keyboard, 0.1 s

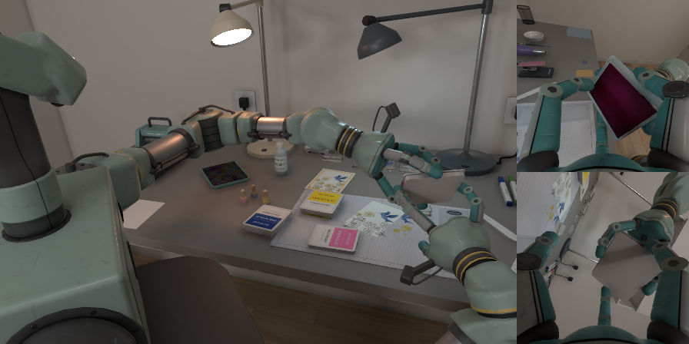R 274 400 622, -3 1 100, 2 -100 2, 128, tips 0 -77 146, 56 44 147, -56 39 148. L 286 353 653, 78 29 -55, -28 -63 -72, 71, tips 0 57 146, 20 -12 143, -43 -28 146. Camera 1309, -4 43 90, 100 8 0

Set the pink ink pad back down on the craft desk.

R> z3 index 1 0 0 middle -2 0 -1 L> x15
